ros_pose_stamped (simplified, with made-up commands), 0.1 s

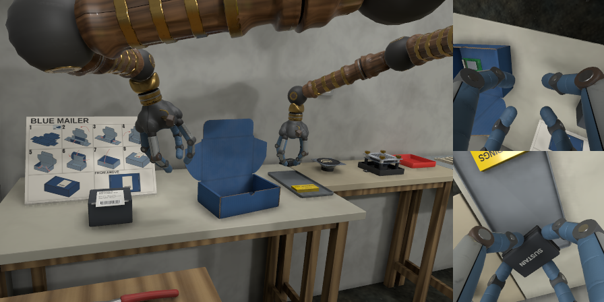R 862 -311 82, 0 0 -100, 98 22 0, 50, tips 0 -23 178, 40 0 178, 0 46 178, -51 0 179. L 682 304 192, -1 -35 -94, -70 67 -24, 61, tips 0 41 179, 41 0 179, 0 -40 179, -41 0 179. Base. Camera -192 643 457, 84 -49 -24, -50 -87 5
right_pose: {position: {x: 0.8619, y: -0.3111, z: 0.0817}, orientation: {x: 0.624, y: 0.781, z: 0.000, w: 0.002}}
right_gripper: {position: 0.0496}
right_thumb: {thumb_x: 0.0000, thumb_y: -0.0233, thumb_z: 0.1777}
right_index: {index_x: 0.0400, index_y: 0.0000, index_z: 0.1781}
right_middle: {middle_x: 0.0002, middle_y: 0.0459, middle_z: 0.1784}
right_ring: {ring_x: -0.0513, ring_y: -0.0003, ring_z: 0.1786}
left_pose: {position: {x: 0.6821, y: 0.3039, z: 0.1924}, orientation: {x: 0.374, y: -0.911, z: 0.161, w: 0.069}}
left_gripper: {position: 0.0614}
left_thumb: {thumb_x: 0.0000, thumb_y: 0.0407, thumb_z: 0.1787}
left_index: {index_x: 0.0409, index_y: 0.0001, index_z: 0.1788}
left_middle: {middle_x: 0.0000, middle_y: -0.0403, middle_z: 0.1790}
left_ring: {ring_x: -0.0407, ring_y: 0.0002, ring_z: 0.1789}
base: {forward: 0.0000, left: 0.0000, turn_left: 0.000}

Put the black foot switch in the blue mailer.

right_pose: {position: {x: 0.8618, y: -0.3111, z: 0.0817}, orientation: {x: 0.624, y: 0.781, z: -0.001, w: 0.002}}
right_gripper: {position: 0.0344}
right_thumb: {thumb_x: 0.0000, thumb_y: -0.0148, thumb_z: 0.1737}
right_index: {index_x: 0.0250, index_y: 0.0005, index_z: 0.1726}
right_middle: {middle_x: 0.0002, middle_y: 0.0314, middle_z: 0.1734}
right_ring: {ring_x: -0.0353, ring_y: -0.0003, ring_z: 0.1736}
left_pose: {position: {x: 0.6820, y: 0.3038, z: 0.1924}, orientation: {x: 0.374, y: -0.911, z: 0.161, w: 0.069}}
left_gripper: {position: 0.0613}
left_thumb: {thumb_x: 0.0000, thumb_y: 0.0412, thumb_z: 0.1793}
left_index: {index_x: 0.0408, index_y: -0.0002, index_z: 0.1789}
left_middle: {middle_x: 0.0000, middle_y: -0.0401, middle_z: 0.1791}
left_ring: {ring_x: -0.0413, ring_y: -0.0001, ring_z: 0.1789}
base: {forward: -0.0001, left: 0.0000, turn_left: 0.000}
